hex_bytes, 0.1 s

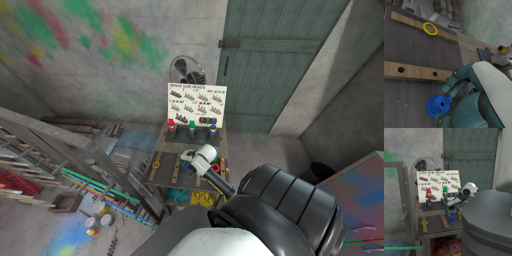R -27 692 376, 0 100 0, -80 1 60, 33, tips 15 23 124, 24 70 125, 6 71 126, -10 40 66, -21 39 60. Base. Head -40 45. Camera 1538, 0 71 70, 100 0 0

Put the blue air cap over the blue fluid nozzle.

801803840800800800A79800800800800800800800800800800800800800800800800800800800800
